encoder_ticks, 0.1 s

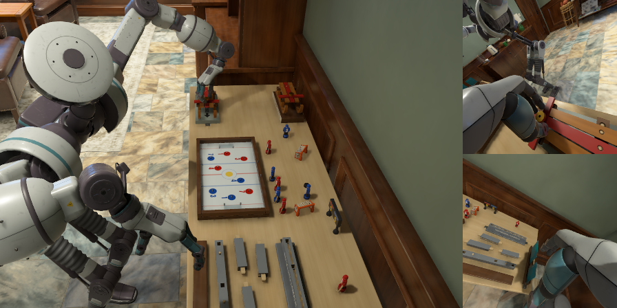R joints 55 108 -1 131 93 -67 42, 542 -400 367, 0 0 -100, 100 0 0, 119, tips 21 -14 152, 30 130 154, 6 130 155. L joints 28 116 -39 84 -32 87 29, 377 752 112, 0 0 -100, 46 89 0, 32, tips 22 -32 153, 33 -84 155, 9 -85 155. Torso joints 361. Base. Camera 766 -932 1127, -12 77 -63, 99 16 2
2673,3273,2036,3535,3107,1287,2528,119,21,-14,152,30,130,154,6,130,155,2369,3364,1606,3005,1681,3037,2379,32,22,-32,153,33,-84,155,9,-85,155,361,0,0,2048

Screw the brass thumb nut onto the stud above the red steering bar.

2673,3273,2035,3536,3107,1287,2528,119,21,-14,152,30,130,154,6,130,155,2393,3371,1563,3002,1747,3000,2445,32,22,-31,153,33,-84,155,9,-85,154,361,0,0,2048
